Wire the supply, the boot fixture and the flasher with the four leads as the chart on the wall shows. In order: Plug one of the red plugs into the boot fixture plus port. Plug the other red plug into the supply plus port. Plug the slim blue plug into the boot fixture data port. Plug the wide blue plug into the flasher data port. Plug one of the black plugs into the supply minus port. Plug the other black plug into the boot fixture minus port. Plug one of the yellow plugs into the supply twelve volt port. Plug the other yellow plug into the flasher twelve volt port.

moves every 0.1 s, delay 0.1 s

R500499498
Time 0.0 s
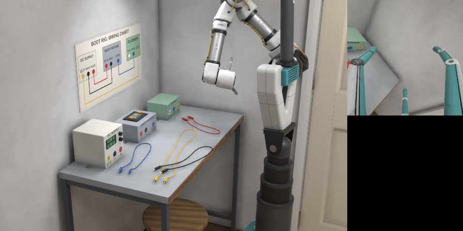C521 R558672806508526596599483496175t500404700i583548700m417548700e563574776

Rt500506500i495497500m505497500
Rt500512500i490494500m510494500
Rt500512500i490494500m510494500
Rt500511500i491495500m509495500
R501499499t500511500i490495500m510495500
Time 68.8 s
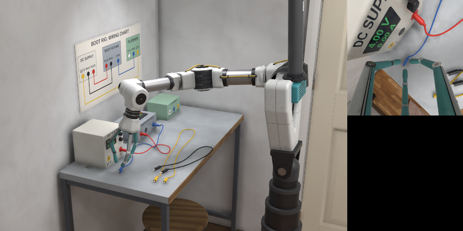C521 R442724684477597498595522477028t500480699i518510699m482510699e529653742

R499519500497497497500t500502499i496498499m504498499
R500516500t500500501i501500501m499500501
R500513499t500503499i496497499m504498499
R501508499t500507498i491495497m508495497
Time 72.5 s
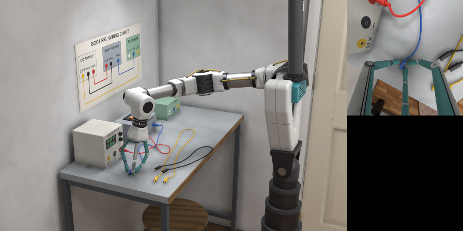C521 R454731679483599498587514453023t500477699i512506697m485509699e530658743

R500494501494500498500t500502500i511508503m499500500
R500488503488500496500i511508503
R500486505483501494500i508506503
R500486507480501494500i499499500
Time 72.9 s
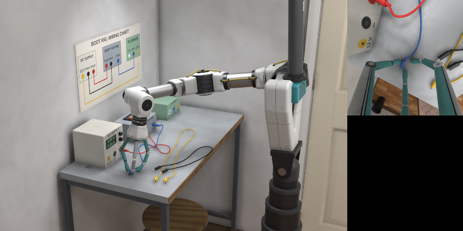C521 R454730679485599492587509452033t500479699i523514700m482510699e531659745

R500489507480501494500i494496499
R499490507480501494500i493495499
R500492506480501494500i496497499
R499494506481500494500
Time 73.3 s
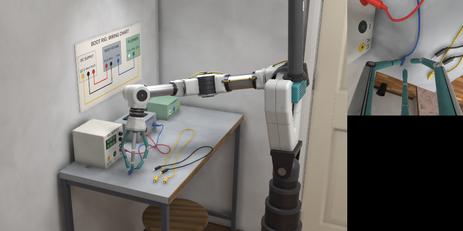C521 R454726680492595470587492451031t500479699i520512700m482510699e534664750

R500497504486500496500
R500498502
hold
hold
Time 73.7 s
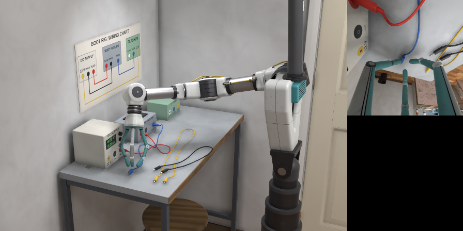C521 R454724681497589454586479453029t500479699i518511699m482510699e537669752

hold
R499506499501495501500
R497513500501490502500t500503500i498499500m502499500
R497518499501490502500t500503499i497498499m503498499
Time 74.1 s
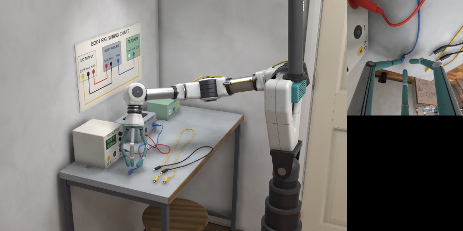C521 R454724681497589454586479454029t500479699i518511699m482510699e537669752

R499518499t500508498i489494497m511494497
R501516499t500500501i500499500m501500500
R501513499t500506499i493496498m507496498
Rt500498501i504502502m496502502
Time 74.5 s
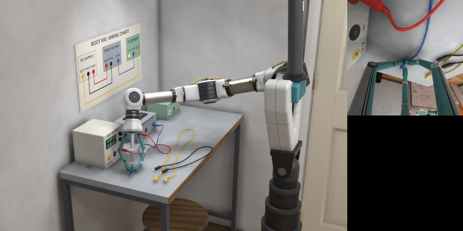C521 R453730681500589454590481462014t500485698i511506698m489507698e536671749

R501506499t500497501
Ri502501502m499500502
Ri499499502m503498501
Rm504497500
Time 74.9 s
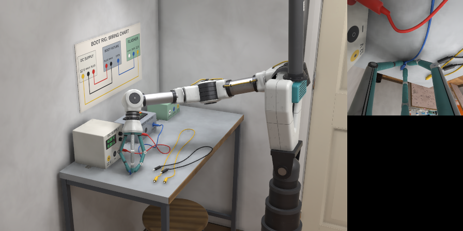C521 R453731681499589454591481462015t500486698i510506698m486508700e536671749

R501506499t500497501i498499501m505497499
Ri498498501m505497500
Ri497497501m505497500
Rt500496502m505497500
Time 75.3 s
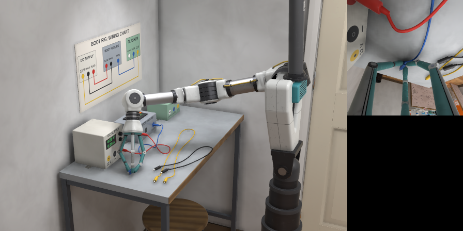C521 R453731681499589454591482462010t500486698i507506699m491506700e536671749

Ri502500500m506496499
Rm506496499
Ri500498500m502498499
Rt500504499i490493496m510493495
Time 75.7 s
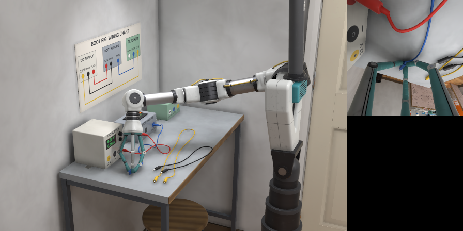C521 R453731681499589454591482462007t500486698i506505699m495505701e536671749

Rt500511497i481488492m518488490
R501505499t500516494i476485487m524484486
R502499499m524485487
R502491499i477486488
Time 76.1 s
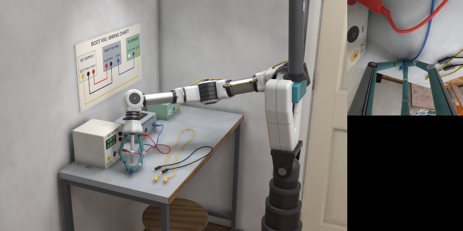C521 R453731681499589454591482462003t500487697i504503699m496503699e536671749

R502475499
R501460499t500512497i481488491m520487490
R501464499t500509498i484490493m517489492
R501478499
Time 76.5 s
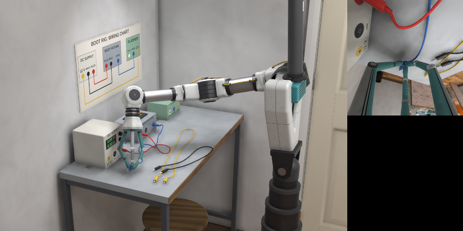C521 R453725682499589454590481462003t500487697i504503699m496503699e536668750

hold
hold
hold
hold
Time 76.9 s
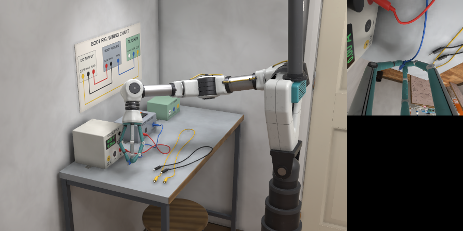C521 R453720682499589454590481462003t500485698i504502699m496502699e535666751

R506484503503503501500
R512468508507507502500
R519452516511511504500
R524446522514513505500t500512496i483491492m518490491
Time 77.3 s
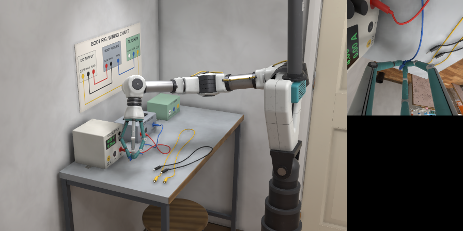C521 R455714684496591458589484457003t500485698i504502699m496502699e536663753

R527446529516515505500t500514495i481489491m520488490
R529449534517515505500t500516494i478488489m523487488
R531455539517516505500t500517494i477487488
R532462544517516505500t500516494
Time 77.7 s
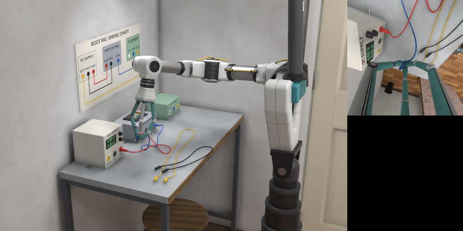C521 R463698695484596477581499441002t500486698i504502699m496502699e541651765

R533470549517516505500
R533477552517516505500
R533485554517516505500
R533492556516515505500
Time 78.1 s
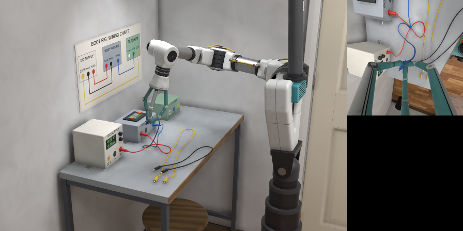C521 R473688713475597499568516428002t500486698i504502699m496502699e549640776

R533499557515515505500
R532504558515514504500
R531508558515514504500
R530510557514513504500
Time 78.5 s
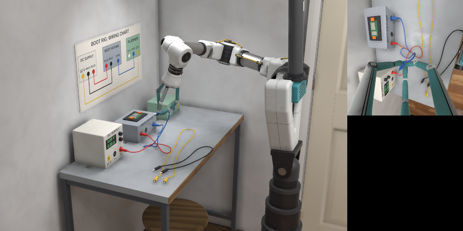C521 R484688734471594520553533422002t500486698i504502699m496502699e559635785

R529512557514513504500
R529513558514513504500
R528514558515514504500
R527515558515514504500t500514495i480488490m521487489
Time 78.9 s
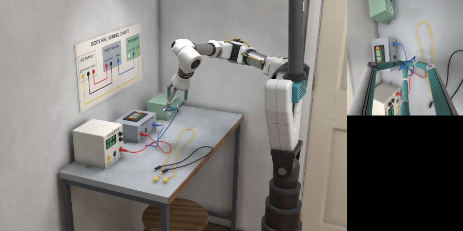C521 R494692755471588539540548422002t500486698i504502699m496502699e570635793

R527516558515514505500t500516494i478487488m524486487e532504516
R526518558515514505500t500510497i484491493m517490492e532505515
R525519558515514505500
R524520557515514505500
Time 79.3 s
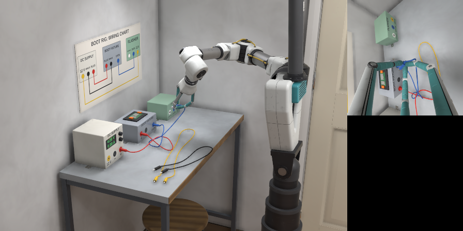C521 R503697776474578557524563426003t500486698i504503699m496502699e581637798

R523523557515514505500e524507509
R521525557515515505500e518500507
R519526558516515505500e508492502
R516528557517515505500e497487498
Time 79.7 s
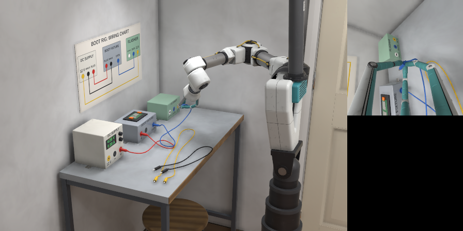C521 R511704797481566573508575435003t500486698i504502699m496502699e589639801

R512530556519513503500t500512496i483490492m518489491e484488493
R507531554521512502500t500513496i481489491m520488490e477498492
R500531549522510500500t500515495i478487489m523487488e463506485
R494530545523508499500t500516494i477487488m524486487e458515482
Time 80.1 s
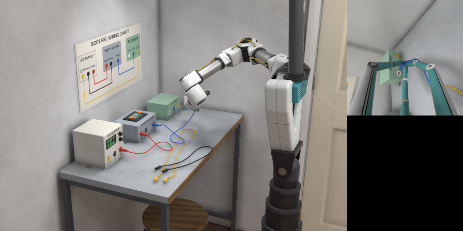C521 R515714817491547588497588452003t500486698i504502699m496502699e585635800

R488528538523506496500e454523478
R484527532523504494500e456533476
R482524525521502493500e460536475
R483519518518501494500e466534476
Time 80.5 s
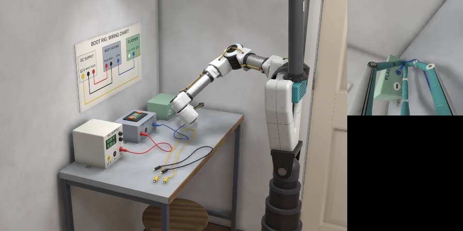C521 R512722831500523597499597477002t500486698i504502699m496502699e571642793

R488512510512500496500
Rt500513496i481489491m520488490
Rt500510497i485491493m517490492
hold
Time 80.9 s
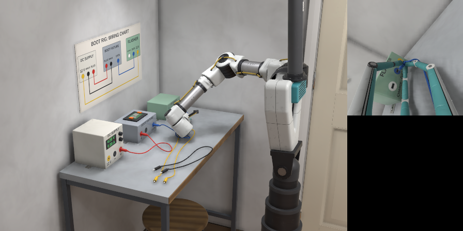C521 R508725835501510600503599490003t500486698i504502699m496502699e562650787

hold
R497498500499499500500
R494498502498498501500
R492498503
R494498502
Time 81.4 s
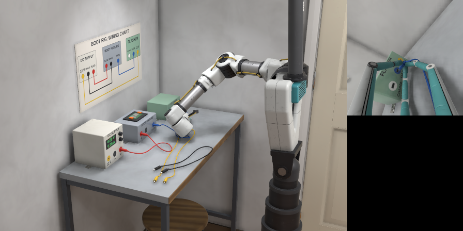C521 R507725835500511599503599489003t500486698i504502699m496502699e562650787

R495498501
R496498500
R496498501
R496499501
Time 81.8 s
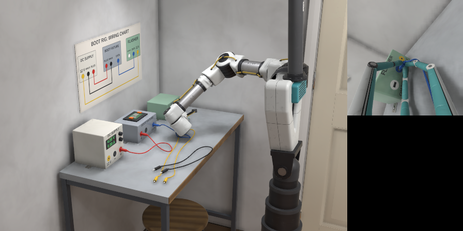C521 R505725836499512599503599489003t500486698i504502699m496502699e562650787

hold
Rt500512496i483490492m518490491
R498498499t500514496i480489491m520488490
Rt500516495i478488489m522487488
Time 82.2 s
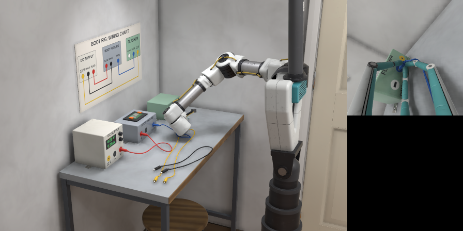C521 R504726837500511599503599489003t500486698i504502699m496502699e561650787

Rt500516494i477487488m523486487
hold
R498499500t500519493i473485486m527484485
R497499500500498500500t500520493i473485485
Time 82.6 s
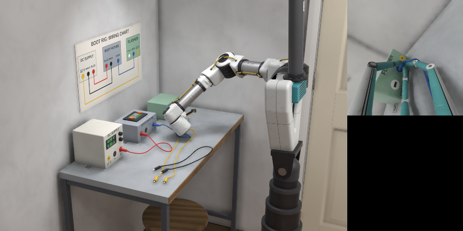C521 R504725837500512599502599489002t500486698i504502699m497502699e561650787

R496499501500496501500
R496499501501495501500i472484485
R496499501501495501500m527484484
hold
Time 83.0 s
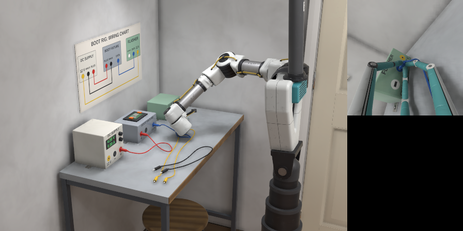C521 R504726837497511599502599489002t500486698i504502699m497502699e562650787

R497499500500498500500
hold
hold
R495499501t500523491i469483482m531482482
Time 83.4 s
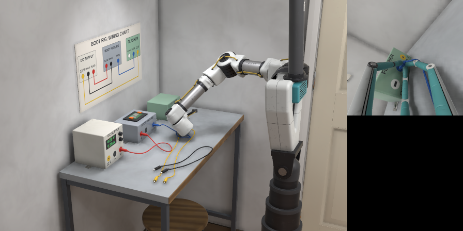C521 R503726837495511599502599489002t500486698i504502699m497502699e562650787

R493500502500498500500t500524490i468482481m531482481
R491500502
R490500503m531481481
Rt500523491
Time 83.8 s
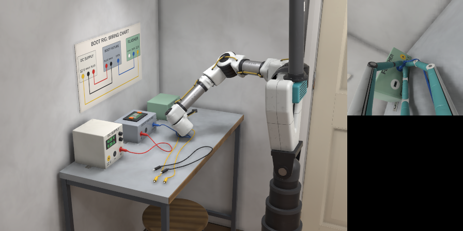C521 R503726838494511599502599489001t500487697i505502699m498502699e562650787

hold
hold
hold
R497499501
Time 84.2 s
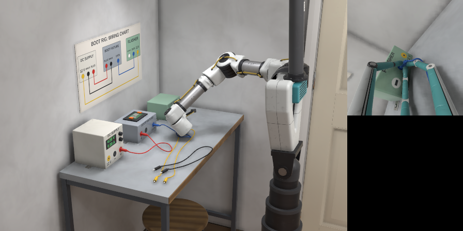C521 R501726838493511599502599489001t500487697i505502699m498502699e562650787

R496499502
R495499503
R494499503
hold
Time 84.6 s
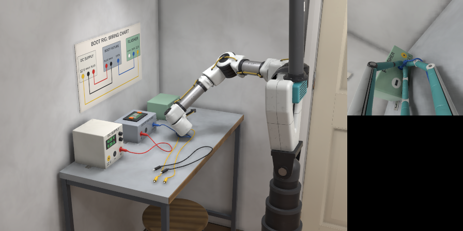C521 R501726838493511599502599489001t500487697i505502699m498502699e562650787

R495499503
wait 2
R497499501
R500499500
R502499498
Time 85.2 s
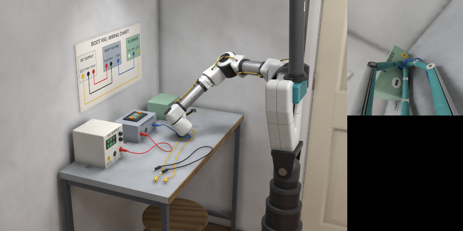C521 R501726838493511599502599489001t500487697i505502699m499502699e562650787

R503499497
R504499497t500516495i477488488m520487488
Rt500507499i494497496m503497496
R503498495t500494502i512507500m486507500
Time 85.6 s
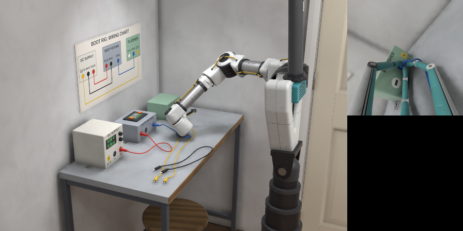C521 R501726838492511599502599489002t500487697i504503699m497502699e562650788

R502498492t500492502i514508501m485509501
R500497487t500492502i513507502m483509502
R497496485t500496501i508504502m486507502
R496496487t500500499m488504501
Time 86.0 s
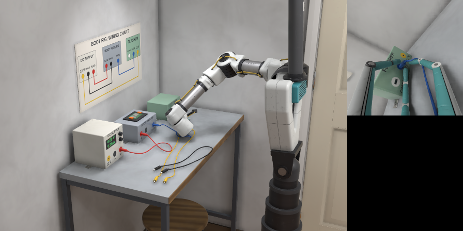C521 R502726836493511599502599489027t500478700i517511699m486510699e562650788

Rt500501499i501500500m490503501
Rt500501500i499499499m491501501
hold
Rm492500501
Rm492499501
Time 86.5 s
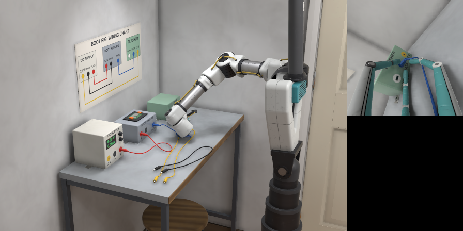C521 R502725833493511599503599489030t500479700i518511699m481513699e561650787

R497493492498500501500
R496483479494500503500m493498502
R499471470486499507500
R505462467476498510500m496498501e534459523
R511462466471494508500m503499500
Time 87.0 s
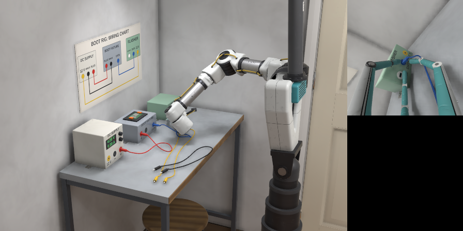C521 R501722828492517598500599483033t500479700i518510699m475511701e563646788

R511467463470485501500m506500499
R508476459474477494500m506500499
R503483457479471489500m504500499
R499489456483468486500
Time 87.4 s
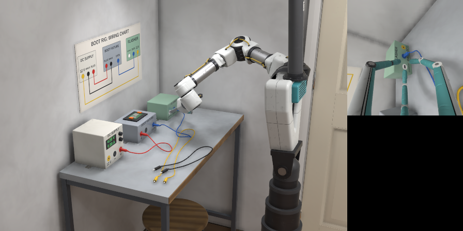C521 R503714816478547586501588452030t500479700i518510699m480511700e580631798

R497493457486466484500
R496495458489465484500
R495496458491464484500e531485505
R494496457494463484500
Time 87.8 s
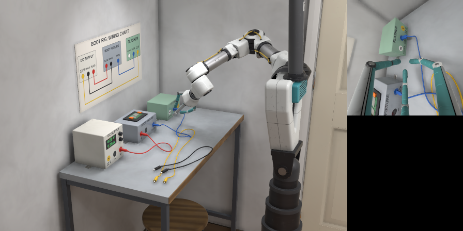C521 R501712801460566564535575445029t500479700i518510699m482511700e595625802

R492496456497463484500
R492497454500463485500
R492498454503463486500e501490498
R492499453505463487500e495487496
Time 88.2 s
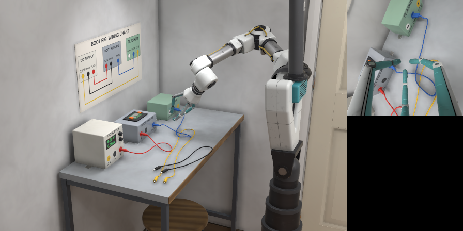C521 R498712785451577542568563464029t500479700i518510699m482511700e600621802

R492498453508462488500
R492499453510463489500
R492499453512463490500
R493500453513463491500e477488489
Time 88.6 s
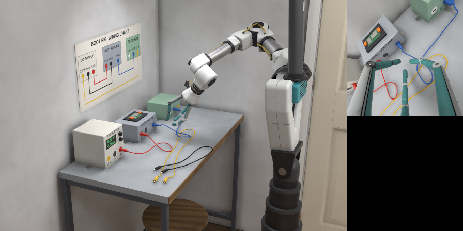C521 R495713769448581526585553502029t500479700i518510699m482511700e596616800

R493499453514463492500e475484486
R493499454515463493500
R492499454515463494500
R492500454515463495500
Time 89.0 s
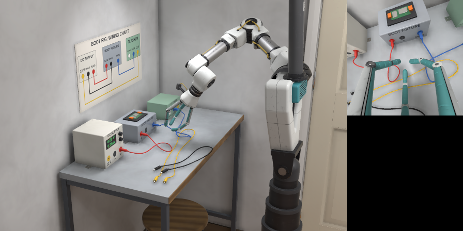C521 R492713753447583517579541545029t500479700i518510699m482511700e587611795

R492500455514463495500e475488483
R492499454513463495500e476486482
R492499455513463495500e476485480
R492499455512462495500
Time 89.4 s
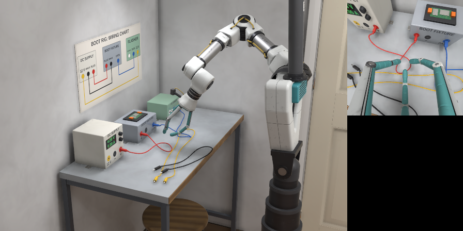C521 R489713738447584509555526580029t500479700i518510699m482511700e577606789

R492499455511462494500
R491499456510462494500
R491499455509461494500
R490499456508461494500
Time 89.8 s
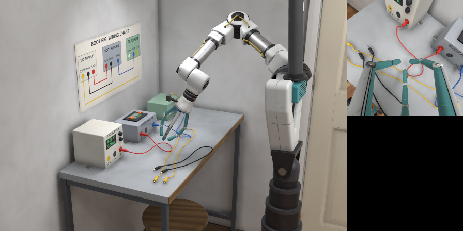C521 R486713722452587498517511598029t500479700i518510699m482511700e569602782

R490499456507461493500
R490500456506461493500
R490502456506461492500
R490506456505461493500
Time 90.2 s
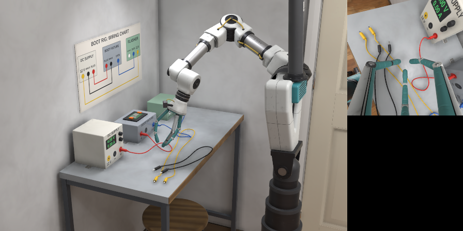C521 R484714708462592487474503596029t500479700i518510699m482511700e561606778

R490511457505462493500e467531481
R492517463504468494500e470528481
R494521473503477496500
R497519483502486498500
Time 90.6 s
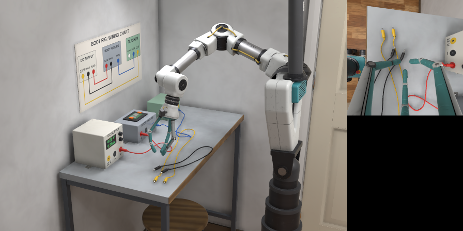C521 R481717693478595480436501577029t500479700i518510699m482511700e550615771

R499512492
hold
hold
hold
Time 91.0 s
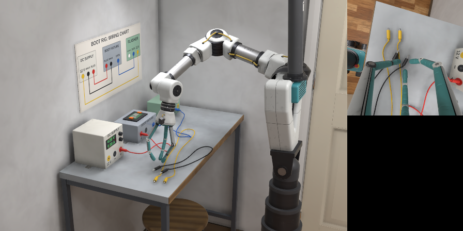C521 R480722689482596479427502569029t500479700i518510699m482511700e546619768

R499510501500503500500
R498520502500505500500t500502500i498499500m502499500
R498525502500505500500t500504499i496498499m505497499
R499522501t500510497i488493496m512493496
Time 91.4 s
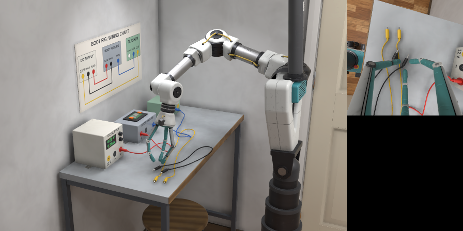C521 R480725690482596479429502570029t500480700i518510699m482510700e545620768

R500516499t500502499i498499499m503499499
R501513499t500497501i503502502m497502501
hold
R501505499m493504503
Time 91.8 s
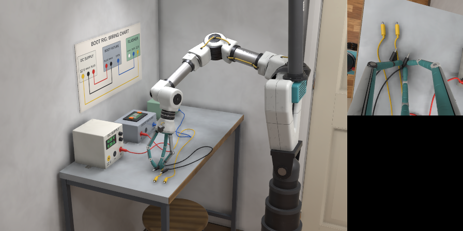C521 R480731690481596480431502572016t500484698i513508698m490506697e544624768

Rt500501501i498499500m496502503
Rt500503501i495497500m498501503
Rt500503501
Rt500505500i496497500m499500503
